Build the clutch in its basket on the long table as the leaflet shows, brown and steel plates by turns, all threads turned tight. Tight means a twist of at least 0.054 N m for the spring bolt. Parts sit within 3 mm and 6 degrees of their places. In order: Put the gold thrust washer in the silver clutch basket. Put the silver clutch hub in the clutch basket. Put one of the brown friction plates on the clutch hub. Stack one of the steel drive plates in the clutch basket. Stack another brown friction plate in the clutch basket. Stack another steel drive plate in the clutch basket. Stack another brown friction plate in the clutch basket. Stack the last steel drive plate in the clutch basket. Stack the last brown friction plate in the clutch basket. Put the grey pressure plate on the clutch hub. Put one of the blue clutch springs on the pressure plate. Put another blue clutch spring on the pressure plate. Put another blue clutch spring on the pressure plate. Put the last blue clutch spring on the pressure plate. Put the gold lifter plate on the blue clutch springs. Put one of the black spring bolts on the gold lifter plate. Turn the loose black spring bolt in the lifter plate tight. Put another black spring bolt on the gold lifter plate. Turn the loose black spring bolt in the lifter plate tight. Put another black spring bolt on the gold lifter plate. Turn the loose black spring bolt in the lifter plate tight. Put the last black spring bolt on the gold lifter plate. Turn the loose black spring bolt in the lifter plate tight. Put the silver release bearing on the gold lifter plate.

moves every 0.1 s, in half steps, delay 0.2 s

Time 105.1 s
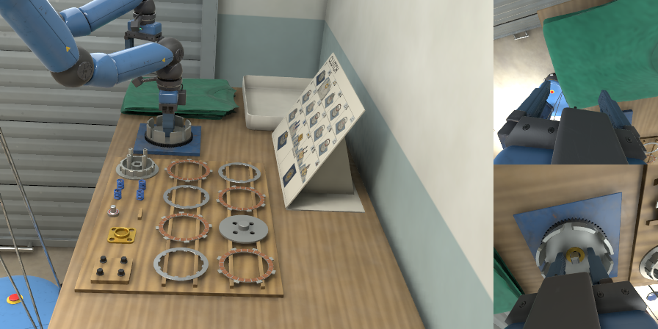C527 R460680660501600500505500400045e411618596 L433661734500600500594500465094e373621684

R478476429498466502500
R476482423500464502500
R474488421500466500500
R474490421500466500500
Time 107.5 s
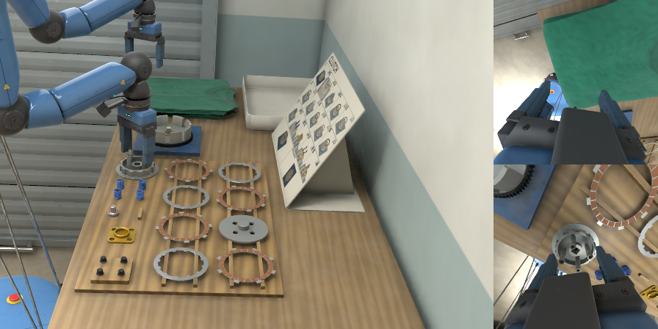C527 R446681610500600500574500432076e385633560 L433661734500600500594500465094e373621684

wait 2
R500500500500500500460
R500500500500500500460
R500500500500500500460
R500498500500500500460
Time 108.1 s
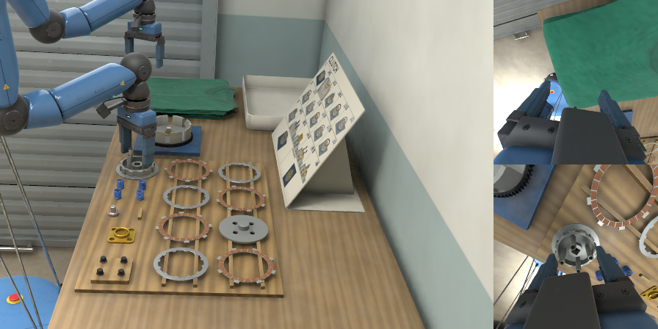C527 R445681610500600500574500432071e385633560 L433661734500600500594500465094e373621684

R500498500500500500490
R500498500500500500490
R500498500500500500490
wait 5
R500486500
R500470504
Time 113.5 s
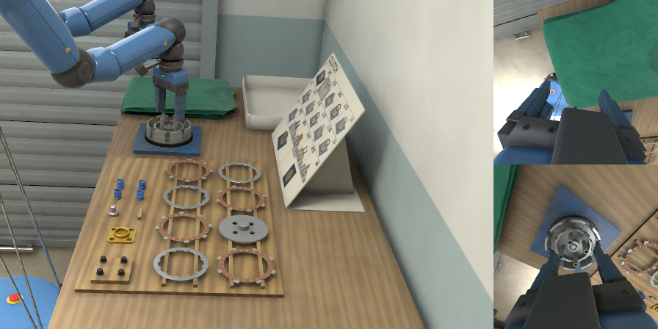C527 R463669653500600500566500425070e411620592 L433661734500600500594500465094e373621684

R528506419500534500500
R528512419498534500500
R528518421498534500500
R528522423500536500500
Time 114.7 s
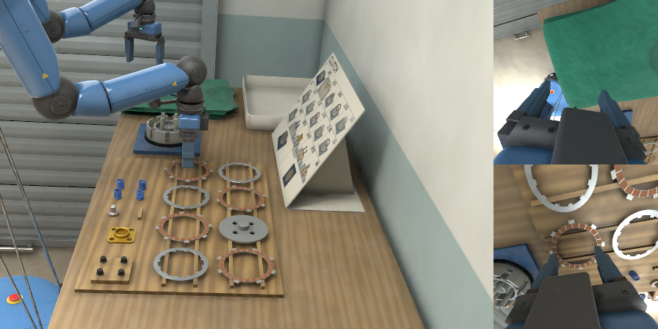C527 R478682610499600500504500400070e408628572 L433661734500600500594500465094e373621684

R500500500500500498500
hold
hold
R500498500500500500488
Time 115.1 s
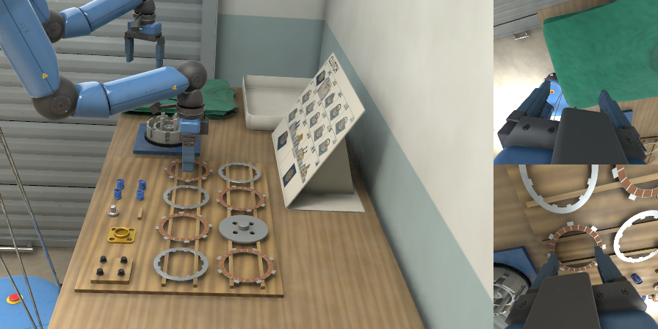C527 R478683610500600500504500400070e408628571 L433661734500600500594500465094e373621684

hold
hold
hold
R498502500
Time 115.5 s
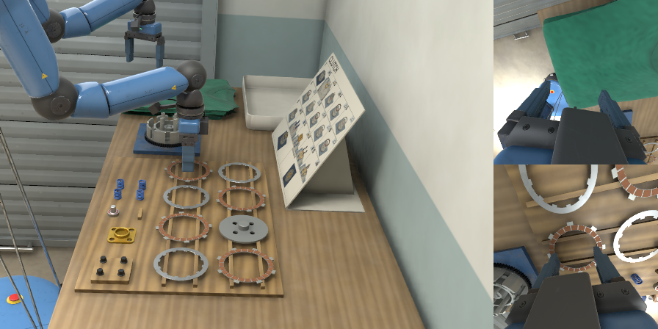C527 R478683610500600500504500400058e408628572 L433661734500600500594500465094e373621684

R500514500
R500524498
R500522498
R500516500
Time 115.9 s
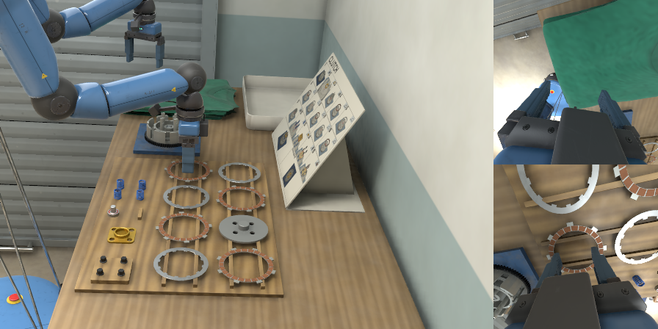C527 R478687610500600500504500400058e408628571 L433661734500600500594500465094e373621684

hold
hold
hold
R500500500500500500513
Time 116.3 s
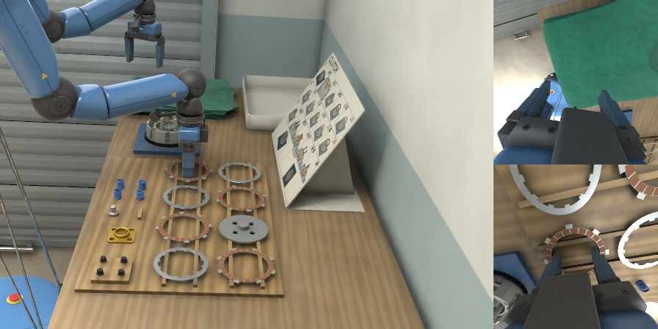C527 R478688610500600500504500400058e408628571 L433661734500600500594500465094e373621684

hold
hold
hold
hold
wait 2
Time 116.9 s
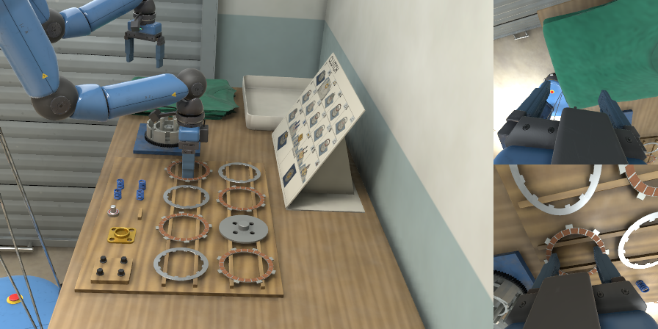C527 R478688610500600500504500400067e408628572 L433661734500600500594500465094e373621684

hold
R500486500
R498470504
R491458524
R482452547
R477452565
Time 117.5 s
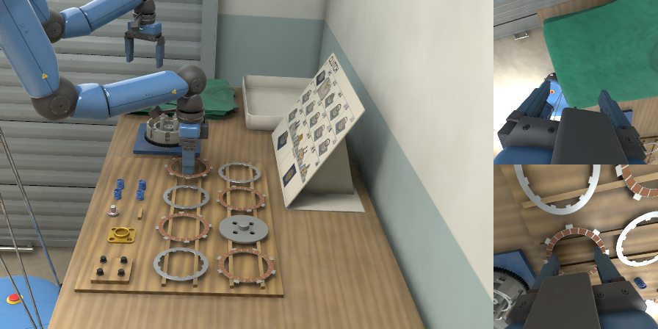C527 R477683612500600500504500400067e408628572 L433661734500600500594500465094e373621684

R474456575
R472458579
R472462579
R472470581
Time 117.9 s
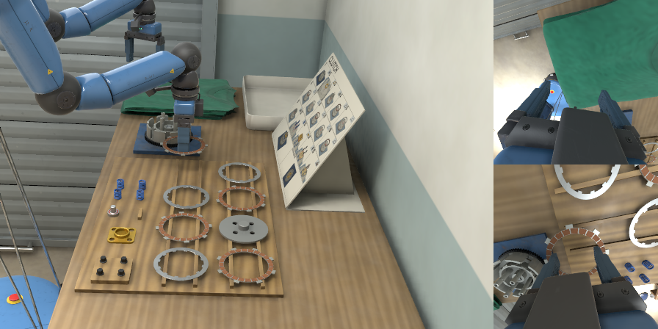C527 R472673628500600500504500400068e409626579 L433661734500600500594500465094e373621684

R470478583
R470486585
R470492585
R472500577
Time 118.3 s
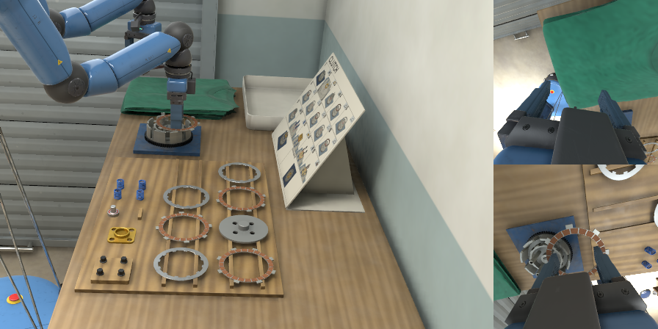C527 R465668647500600500504500400068e411622589 L433661734500600500594500465094e373621684

R477510561
R488516533
R497518510
R500512498
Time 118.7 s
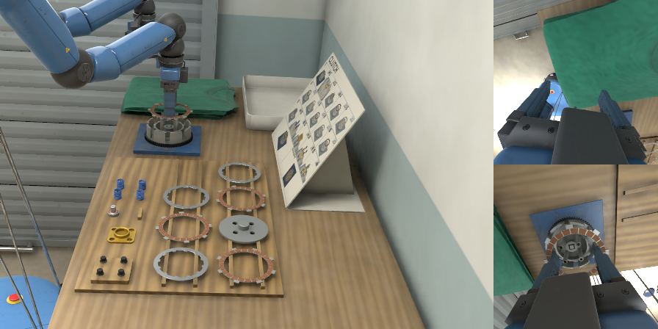C527 R460669660500600499504499400068e412618597 L433661734500600500594500465094e373621684

hold
hold
hold
R500512502
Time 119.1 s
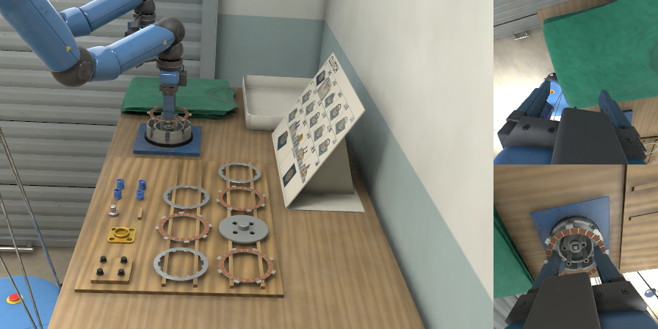C527 R460671660500600500504500400068e412618597 L433661734500600500594500465094e373621684

R500526502
R498530500
R498526498
R500520498
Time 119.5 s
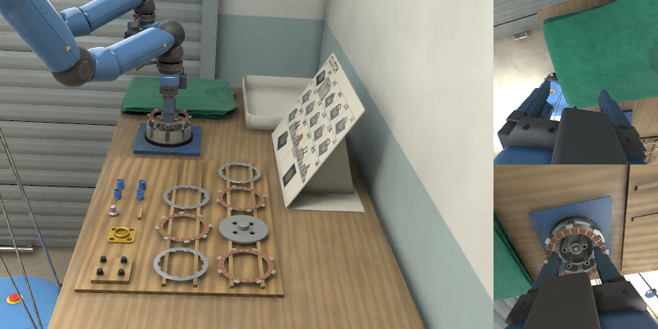C527 R460676660500600500504500400068e412618597 L433661734500600500594500465094e373621684

R500514500
R500510500
R500504500
hold
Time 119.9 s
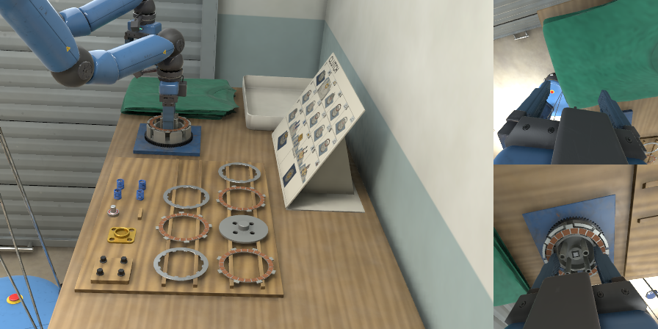C527 R460679660500600500504500400068e412618597 L433661734500600500594500465094e373621684

R500500500
hold
hold
R500498500500500500490
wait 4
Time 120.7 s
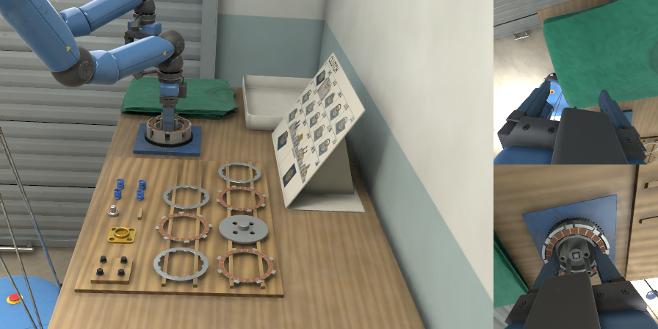C527 R460680660500600500504500400058e412618597 L433661734500600500594500465094e373621684

hold
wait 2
R498466500
R502438496
R525446475500498500500
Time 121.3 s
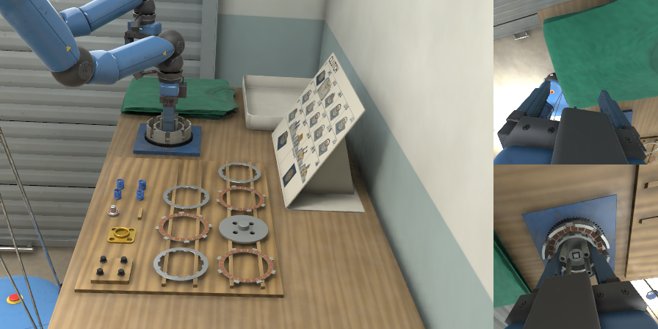C527 R460679660500600500504500400058e412618597 L433661734500600500594500465094e373621684

R549468452
R561486439500498500500
R568496433500496500500
R570506434500496500500
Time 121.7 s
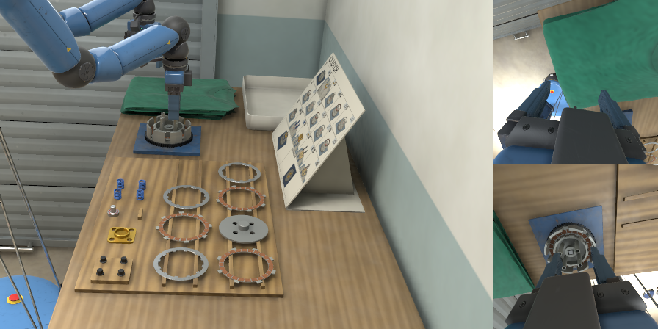C527 R469668651500600500505500400058e415618593 L433661734500600500594500465094e373621684

R569510436500496500500
R570514434
R570516434498498500500
R568518433498496500500
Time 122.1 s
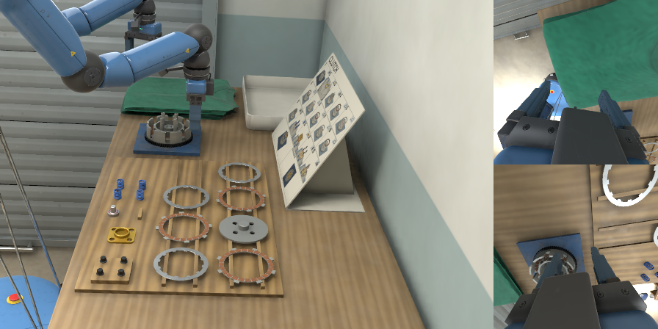C527 R483670638500600501508501400058e422617588 L433661734500600500594500465094e373621684

R568518433500496498500
R567520435500496498500
R567522437
R559524443500498500500
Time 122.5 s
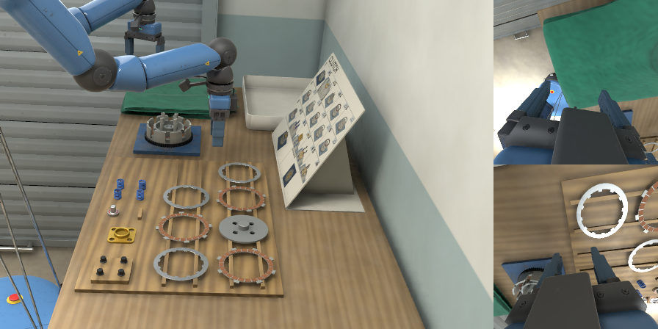C527 R500675621500600500511500401058e430614583 L433661734500600500594500465094e373621684

R546530454
R525530475500498498500
R506524492
R498514500
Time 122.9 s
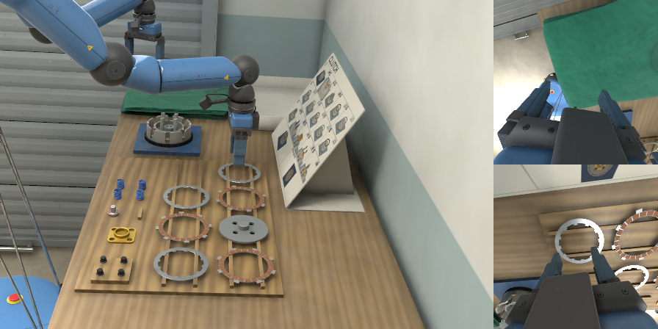C527 R511682612499600500513500401058e438608581 L433661734500600500594500465094e373621684

hold
hold
hold
R500512500
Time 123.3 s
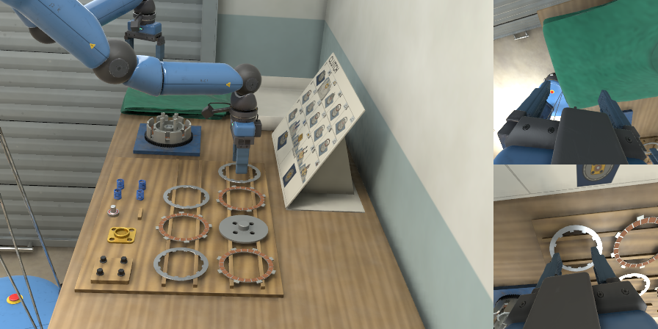C527 R510683612500600500513500401058e438608581 L433661734500600500594500465094e373621684

R500524500
R500522500
R500512500
R500504500
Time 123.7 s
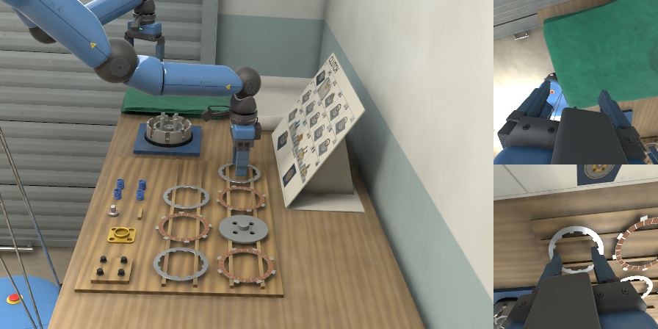C527 R510687612500600500513500401058e439607581 L433661734500600500594500465094e373621684

hold
hold
R500500500500500500510
hold
hold
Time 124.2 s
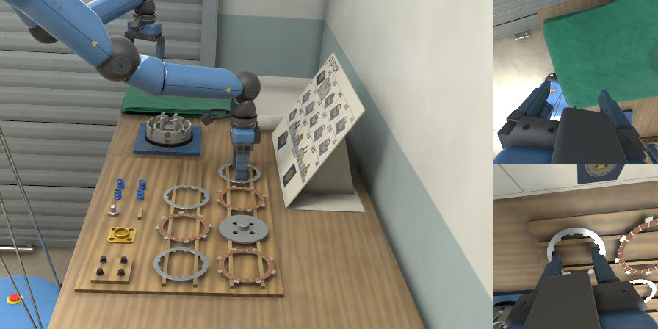C527 R510688612500600500513500401058e440607582 L433661734500600500594500465094e373621684

hold
hold
hold
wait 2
R500484498
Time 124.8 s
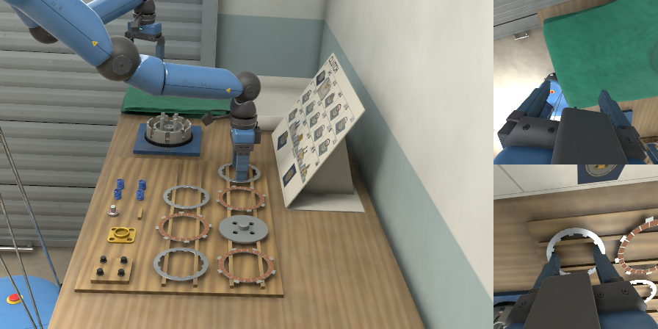C527 R510688612500600500513500401065e440607582 L433661734500600500594500465094e373621684

R496470502
R477462523
R456460544500502500500
R441462557500504500500
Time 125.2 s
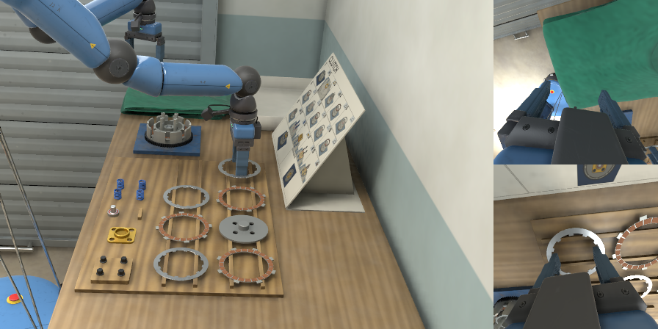C527 R508683614500600500513500401065e436610581 L433661734500600500594500465094e373621684

R433468563
R431474564500502502500
R430474566500504502500
R433474565500504500500
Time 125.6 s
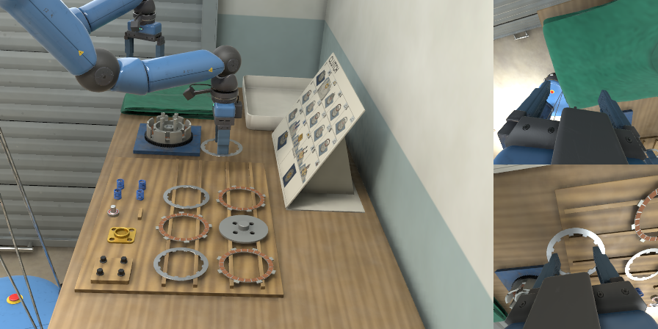C527 R494675627500600500511500401065e426616585 L433661734500600500594500465094e373621684

R433474565500504500500
R430476566
R430478566500504502500
R430482566
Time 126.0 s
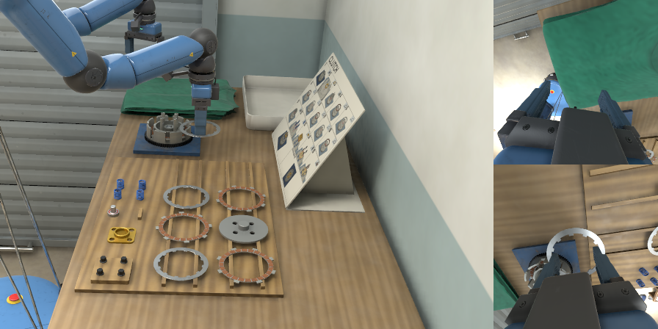C527 R477669644500600500507500400065e419618590 L433661734500600500594500465094e373621684

R430488566500502500500
R437498561502502500500
R449508549502504500500
R471516526
